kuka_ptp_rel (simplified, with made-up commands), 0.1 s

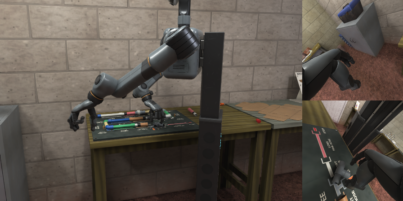R joints 35 54 -80 107 -91 69 76, 220 -95 60, 0 0 -100, -91 40 0, 31, tips 17 13 124, 26 79 125, 6 44 75, -13 40 66. L joints -59 82 17 128 30 -31 58, 385 456 184, 0 1 -100, -99 -14 0, 56, tips 16 -11 123, 27 -83 124, 6 -83 124, -13 -40 67. Torso joints 783. Base. Camera -176 1362 543, 28 -93 -23, -96 -28 0

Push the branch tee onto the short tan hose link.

R: GRIP(31.2)
L: PTP_REL {A1 -0.05, A2 -0.05, A3 0.04, A4 0.03, A5 -0.03, A6 0.00, A7 -0.02}
L: GRIP(56.4)
